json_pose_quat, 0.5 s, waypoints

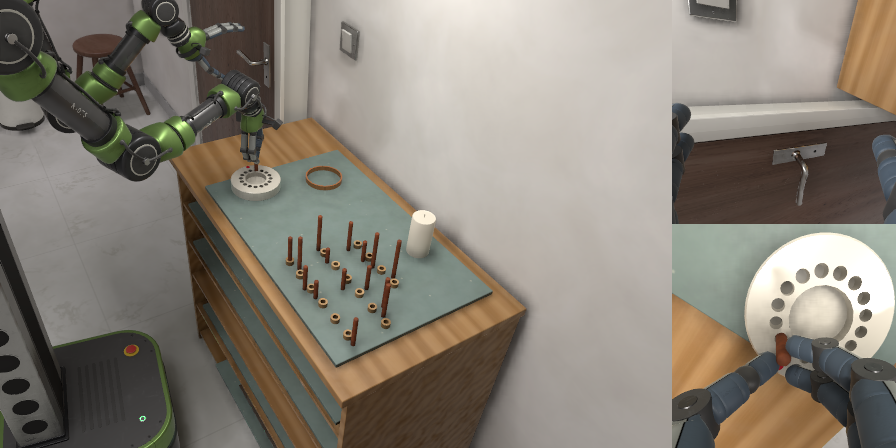R 582 118 946, -1 -7 -100, -62 -79 6, 4, tips 0 -12 145, 12 10 147, -12 8 146. L 576 328 1161, 91 19 -38, -37 -8 -93, 126, tips 0 75 145, 12 -74 147, -12 -74 147. Base. Camera 229 -1209 1825, 33 70 -63, 92 -37 6
{"right": {"position": [0.582, 0.118, 0.946], "rotation": [0.035, 0.945, -0.325, 0.005], "gripper": 0.004, "thumb": [0.000, -0.012, 0.145], "index": [0.012, 0.010, 0.147], "middle": [-0.012, 0.008, 0.146]}, "left": {"position": [0.576, 0.328, 1.161], "rotation": [0.433, -0.646, 0.520, -0.353], "gripper": 0.126, "thumb": [0.000, 0.075, 0.145], "index": [0.012, -0.074, 0.147], "middle": [-0.012, -0.074, 0.147]}, "base": [0.000, 0.000, 0.000]}

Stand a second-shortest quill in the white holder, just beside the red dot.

{"right": {"position": [0.582, 0.119, 0.943], "gripper": 0.012, "thumb": [0.000, -0.016, 0.145], "index": [0.012, 0.015, 0.147], "middle": [-0.012, 0.013, 0.146]}}
